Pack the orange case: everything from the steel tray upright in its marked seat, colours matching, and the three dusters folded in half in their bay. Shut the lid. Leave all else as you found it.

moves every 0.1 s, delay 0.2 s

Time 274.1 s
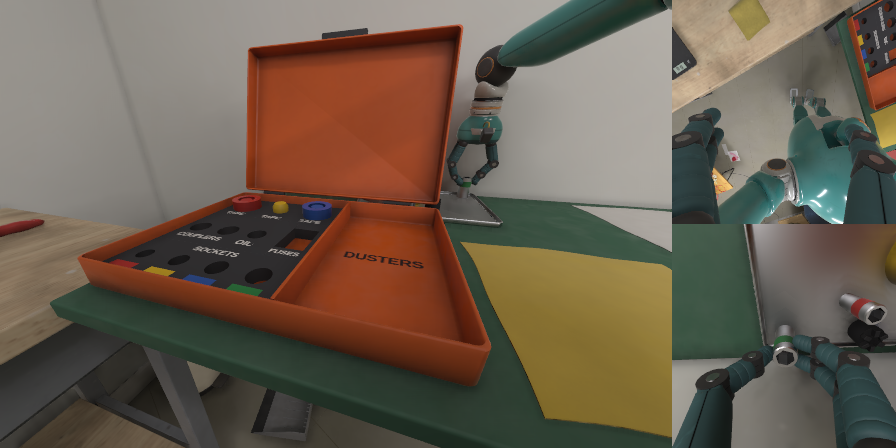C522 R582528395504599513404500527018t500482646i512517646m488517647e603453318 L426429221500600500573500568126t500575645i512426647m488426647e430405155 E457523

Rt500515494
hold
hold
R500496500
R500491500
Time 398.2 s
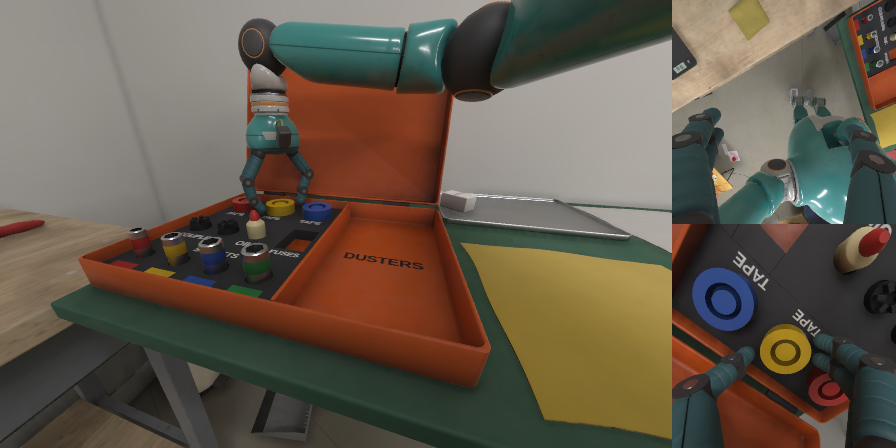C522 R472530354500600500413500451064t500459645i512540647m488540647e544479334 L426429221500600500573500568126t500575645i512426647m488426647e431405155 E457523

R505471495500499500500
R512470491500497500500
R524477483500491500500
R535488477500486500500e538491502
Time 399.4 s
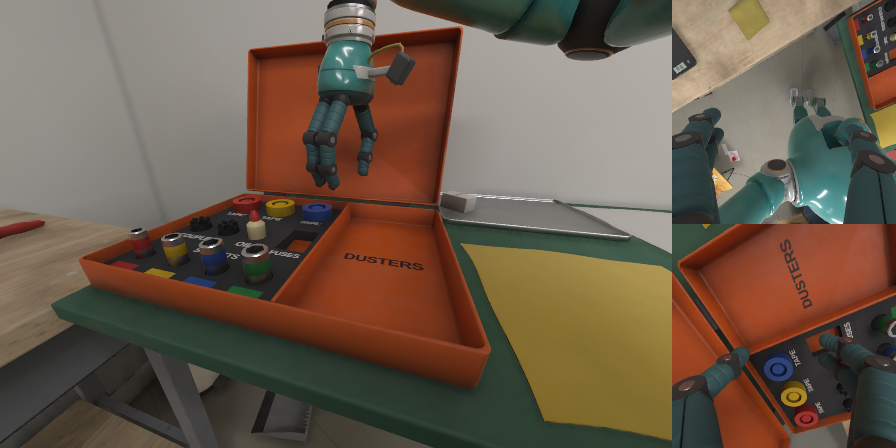C522 R505513333500600501441501419073t500454645i512545647m488545647e579467332 L426430221500600500573500568126t500575645i512426647m488426647e431405155 E457523

R549500491499487499500
R550501494500487499500
R551501496500486500500
R551500497499486500500e526444443
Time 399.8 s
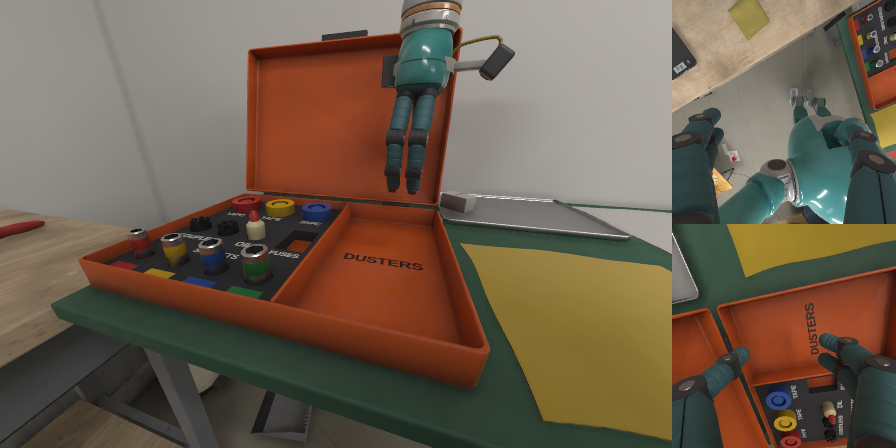C522 R526513327500600501460500408073t500454645i512545647m488545647e601455320 L426430221500600500573500568126t500575645i512426647m488426647e431405155 E457523

R550500498499487499500
R550500501500486500500
R550501507500485500500
R548502515500484499500
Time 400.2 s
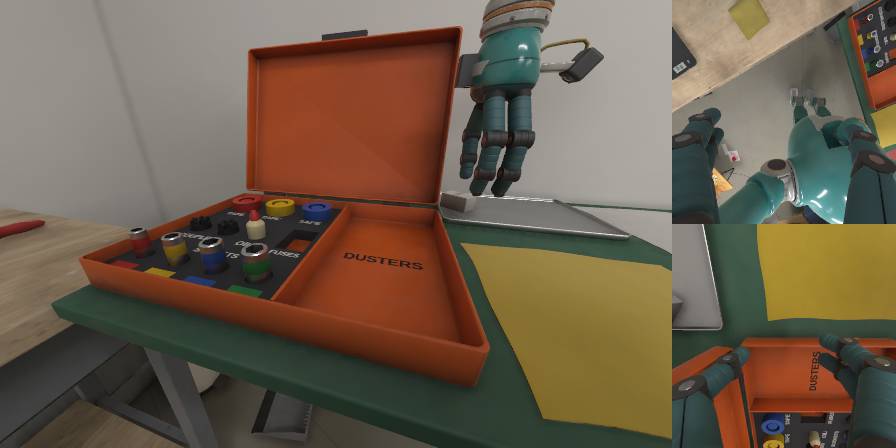C522 R548513325500600500479500402073t500454645i512545647m488545647e613432297 L426430221500600500573500568126t500575645i512426647m488426647e431405155 E457523

R540502527500483499500
R532502536500483499500
R524503543500484499500
R518503547500485499500
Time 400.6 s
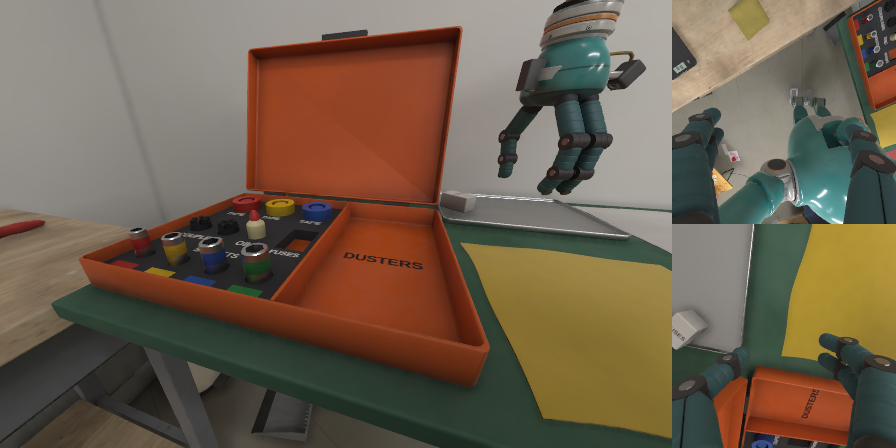C522 R568514332499600500502500400073t500454645i512545647m488545647e617425284 L426429221500600500573500568126t500575645i512426647m488426647e431405155 E457523

R513504548500485499500
R510504547500486499500
R504506543501487500500
R497508538501487500500
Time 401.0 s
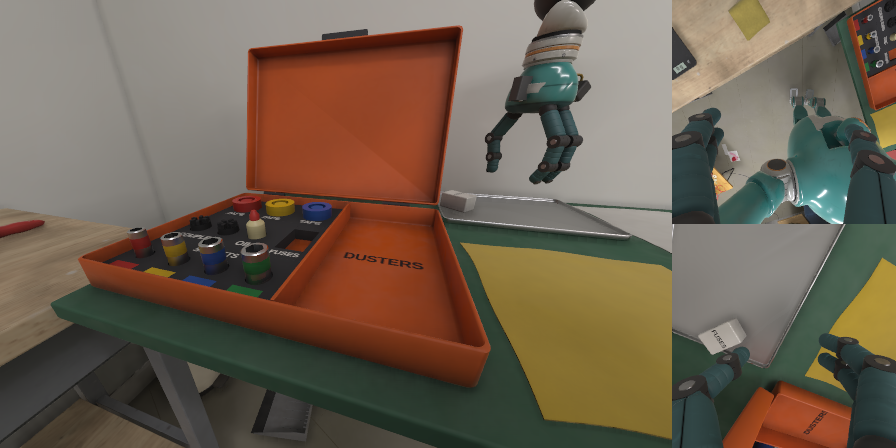C522 R576515352500600500525500403073t500454645i512545647m488545647e616432293 L426429221500600500573500568126t500575645i512426647m488426647e431405155 E457523

R490510530501489499500
R485510523501492499500
R484509516500494500500
R486508512500495500500
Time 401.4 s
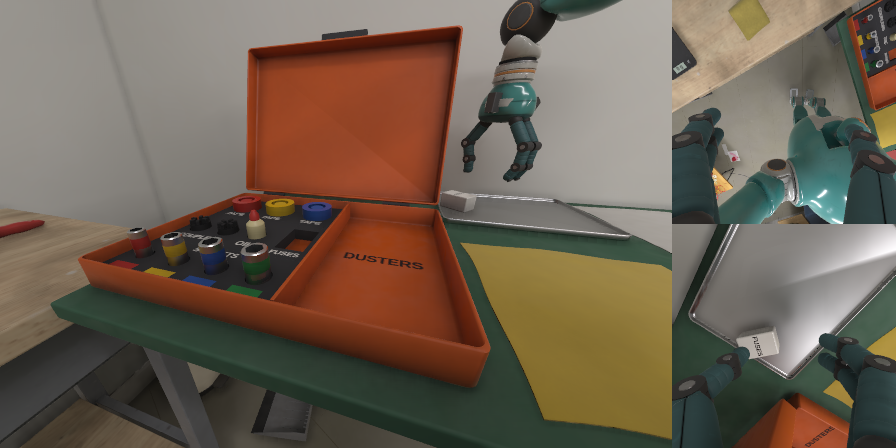C522 R575518368500600500543500410073t500454645i512545647m488545647e612442305 L426429221500600500573500568126t500575645i512426647m488426647e431405155 E457523

R490506508501497500500
R494503505501498500500
hold
R499500501
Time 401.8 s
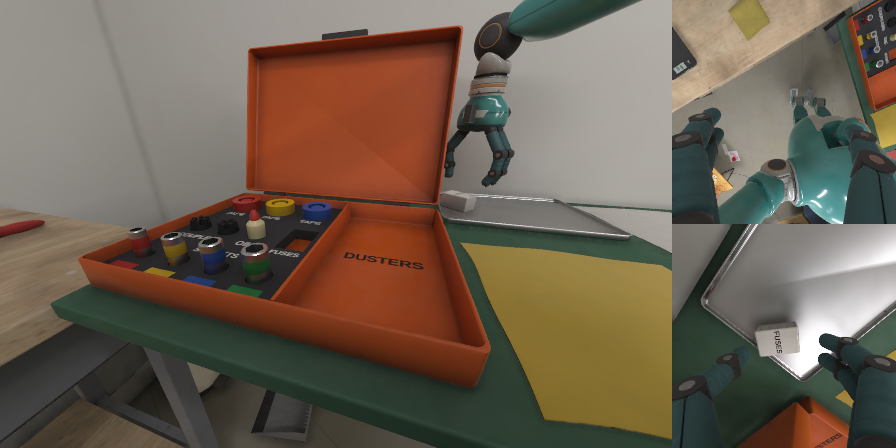C522 R570522374500600500549500413073t500454645i512545647m488545647e608447312 L426429221500600500573500568126t500575645i512426647m488426647e431405155 E457523

hold
hold
R500502500t500501500i500499500m500499500
R500504500
R499507500500499500500
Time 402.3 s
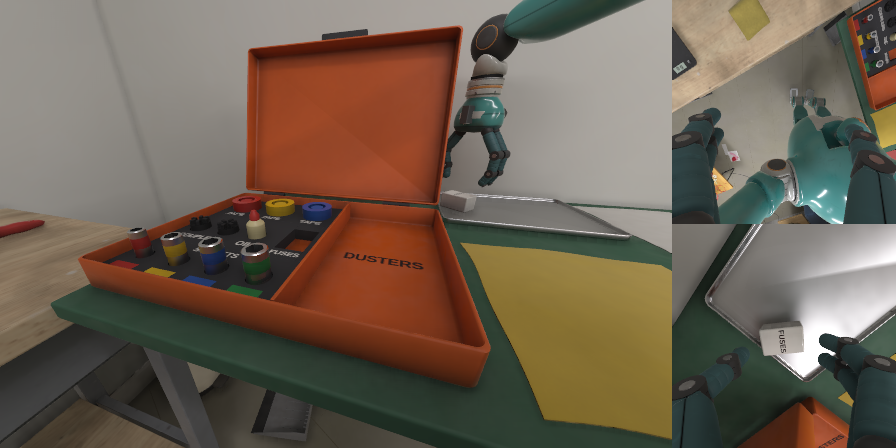C522 R569522374500600500550500413073t500454645i512545647m488545647e608448312 L426429221500600500573500568126t500575645i512426647m488426647e431405155 E457523

R499508500
R499510500
R499511500
R499511500
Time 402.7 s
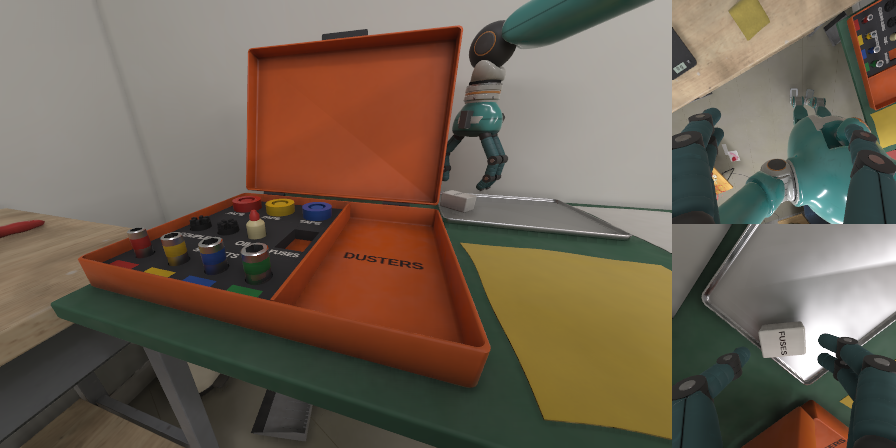C522 R569524374500600500551500414072t500455645i512544647m488544647e608449313 L426429221500600500573500568126t500575645i512426647m488426647e431405155 E457523

R499510500500499500500
R499510500
R499510500
R499507500
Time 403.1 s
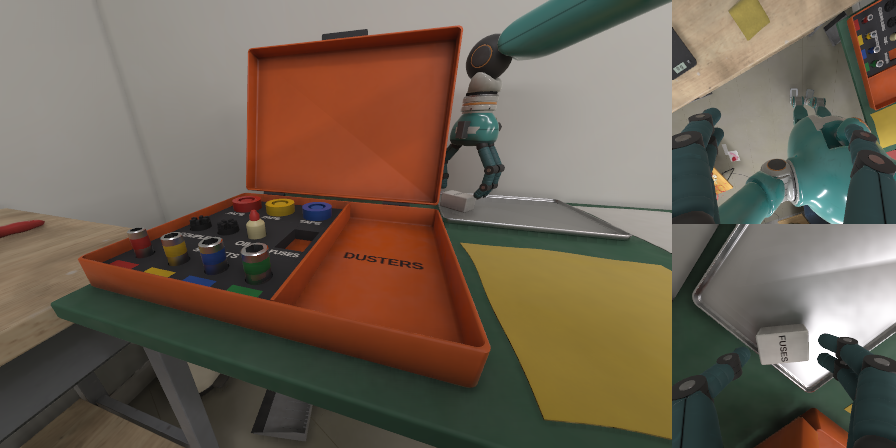C522 R568529375500600500551500414072t500455645i512544647m488544647e607450314 L426429221500600500573500568126t500575645i512426647m488426647e431405155 E457523

R500504500
R500502500
hold
hold
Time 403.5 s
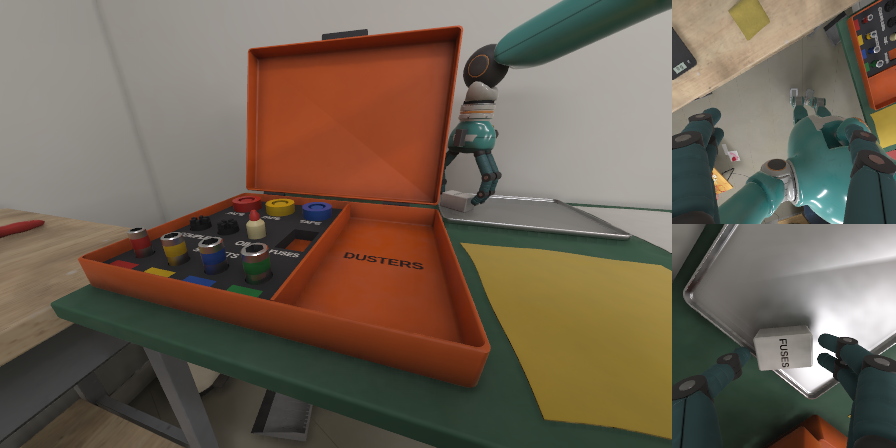C522 R568532375500600500551500414072t500455645i512544647m488544647e607451314 L426429221500600500573500568126t500575645i512426647m488426647e431405155 E457523

hold
Rt500508500i500492500m500492500
Rt500512500i500488500m500488500
Rt500512500i500488500m500488500
Rt500512500i500488500m500488500
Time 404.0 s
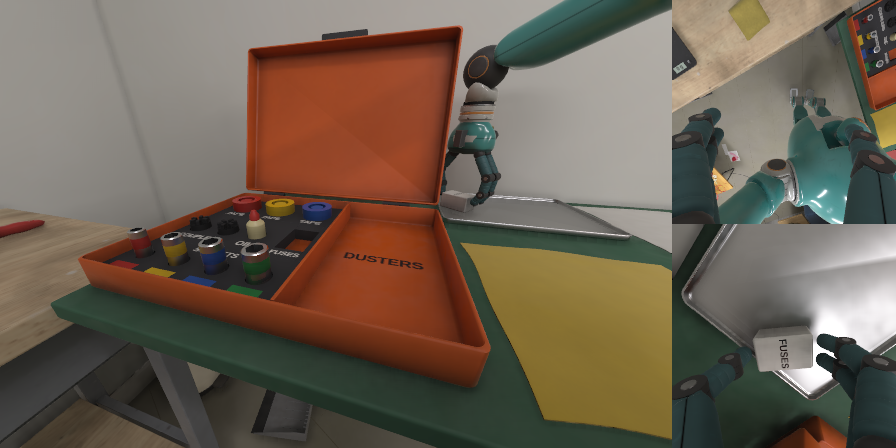C522 R568532374500600500551500414069t500457645i512542647m488543647e607451315 L426429221500600500573500568126t500575645i512426647m488426647e431405155 E457523

Rt500503499i500499499m500498499
Rt500509498i500495499m500495499
Rt500514497i500491498m500491498
Rt500514497m500490498
Rt500514497i500489498m500488498
Rt500514497
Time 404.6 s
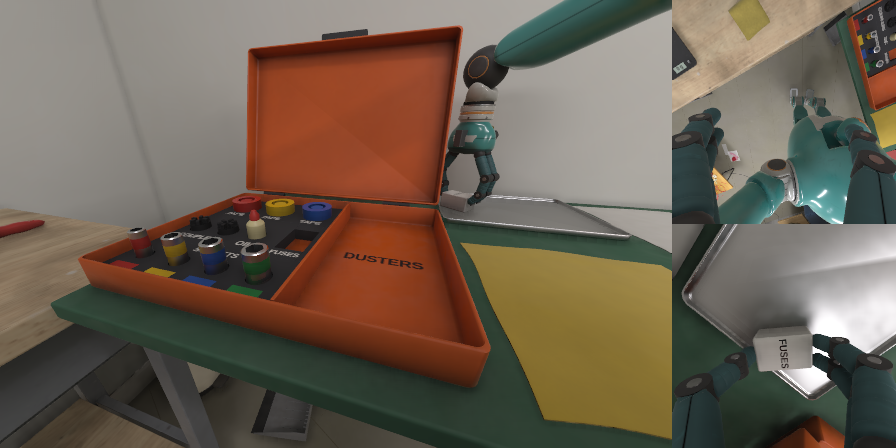C522 R568532375500600501551500414055t500464645i512536647m488536647e607451315 L426429221500600500573500568126t500575645i512426647m488426647e431405155 E457523

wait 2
R500496500
R501492500
R502490500
R502490500e502501498
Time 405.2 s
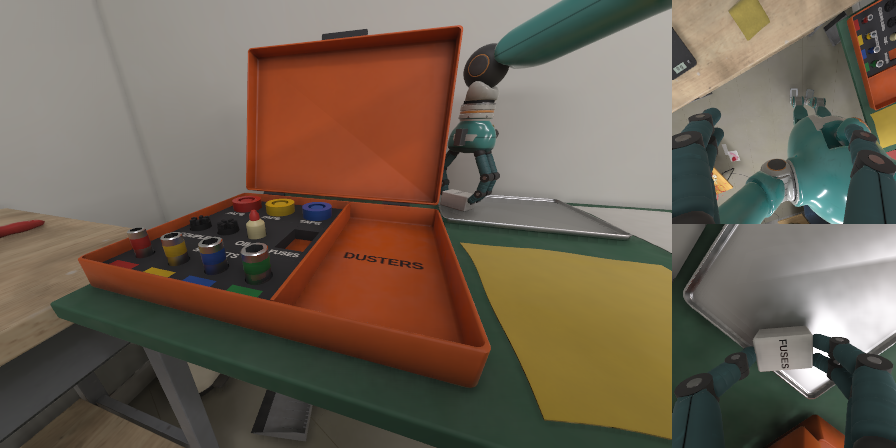C522 R568531375500600501551500414055t500464645i512536647m488536647e607451314 L426429221500600500573500568126t500575645i512426647m488426647e431405155 E457523

R501490500e503504498
R502490499e504504496
R504491499500501500500e503500496
R506493497e502494495
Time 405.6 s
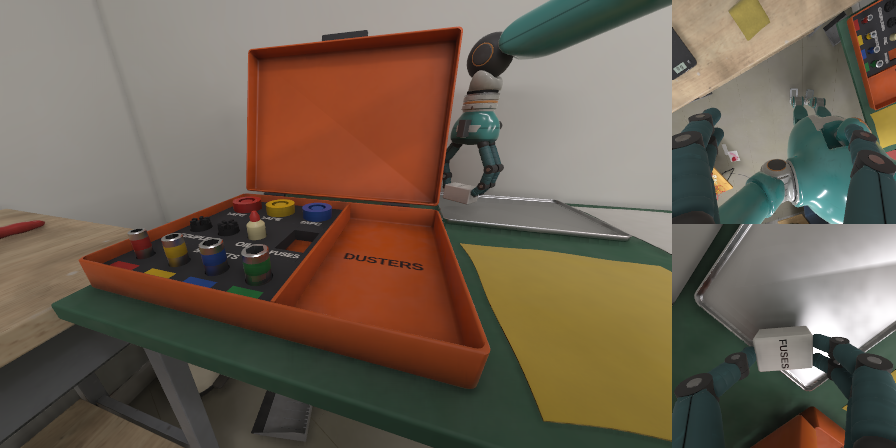C522 R569527374500600500551500414055t500464645i512536647m488536647e608452313 L426430221500600500573500568126t500575645i512426647m488426647e431406155 E457523

R504493497500501500500e501491495
R500496496e502501496
R499498495499500500500e508516497
R507496495499502500500e514524494
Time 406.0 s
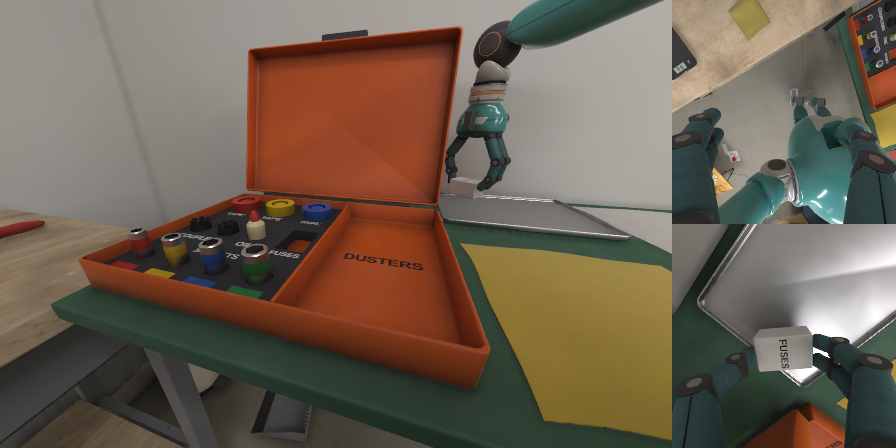C522 R570524373500600501550500414055t500464645i512536647m488536647e609450312 L426430221500600500573500568126t500575645i512426647m488426647e431405155 E457523

R511493497500504501500e515520492
R509493497e511515494
R506493495501502500500
R511492485500505500500
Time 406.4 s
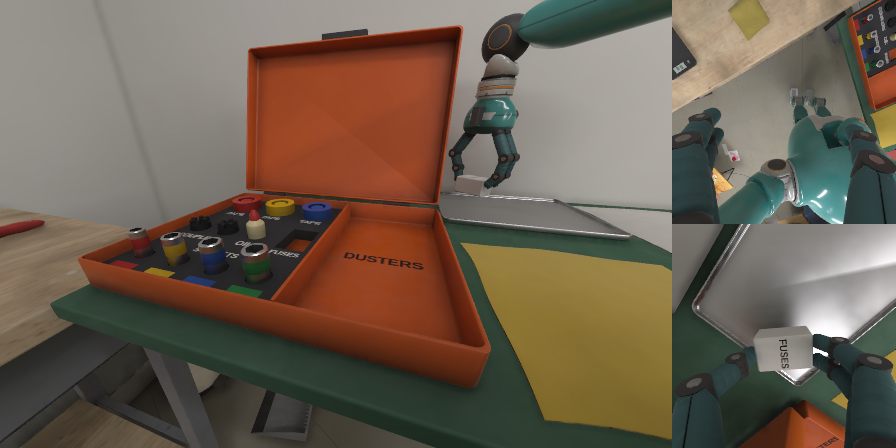C522 R573522371500600500547500412055t500464645i512536647m488536647e614457310 L426429221500600500573500568126t500575645i512426647m488426647e431405155 E457523

R518488472499510500500
R514488462500513500500
R503490457500513500500
R492493455500513500500e517510478
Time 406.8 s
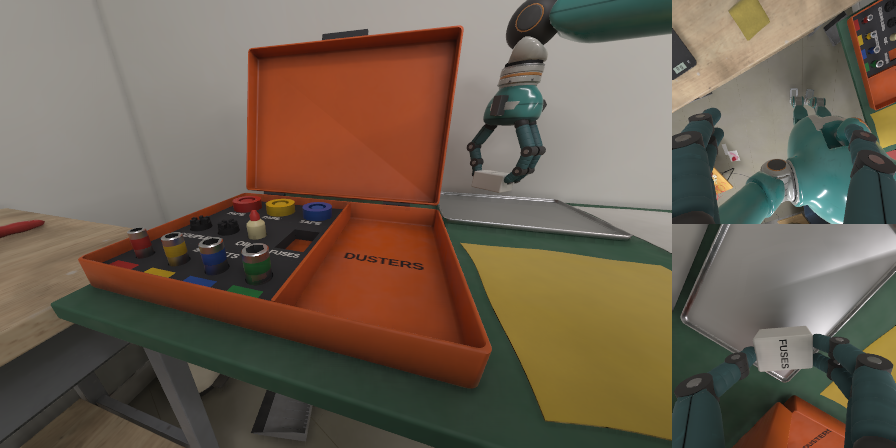C522 R579518363500600500538500408055t500464645i512536647m488536647e621467304 L426430221500600500573500568126t500575645i512426647m488426647e431405155 E457523

R486496455500512500500e513500482
R481497455499511500500e510500486
R479497457499511500500e506497491
R474500461499512500500e501493498
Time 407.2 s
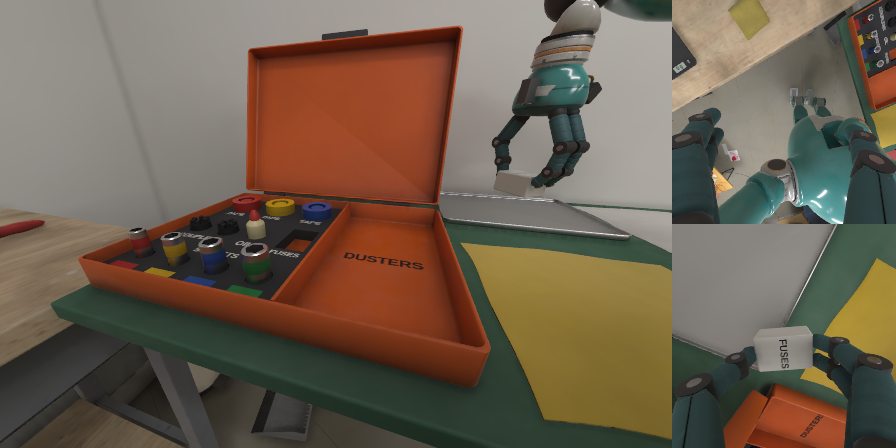C522 R576516343500600501520501402055t500464645i512536647m488536647e630473295 L426430221500600500573500568126t500575645i512426647m488426647e431406155 E457523

R466498467499512501500e495489507
R460498475499510501500e488482517
R457500483499508500500e480474525
R454501490500507500500e472465529
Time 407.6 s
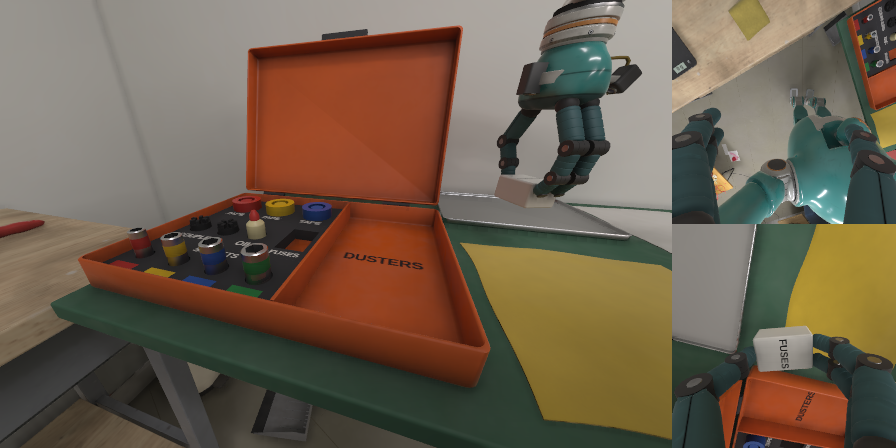C522 R564515328500600500503500400055t500464645i512536647m488536647e630470294 L426429221500600500573500568126t500575645i512426647m488426647e431405155 E457523

R453501496500507501500
R452501499500507501500
R453502501499506500500
R452501501500506501500e450457518
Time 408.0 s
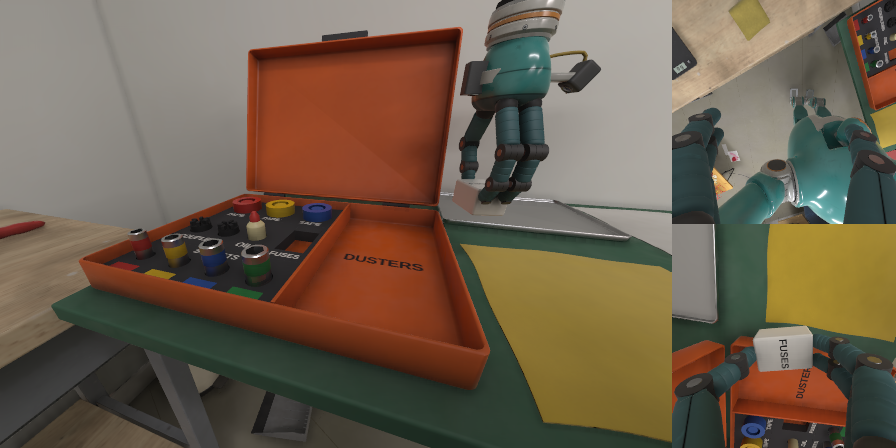C522 R547515324500600500493500400055t500464645i512536647m488536647e619456305 L426430221500600500573500568126t500575645i512426647m488426647e431405154 E457523

R452501501500506501500e448463515
R453501501500506501500e447470511
R452500501500506501500e447474508
R453501501500506501500e447481506
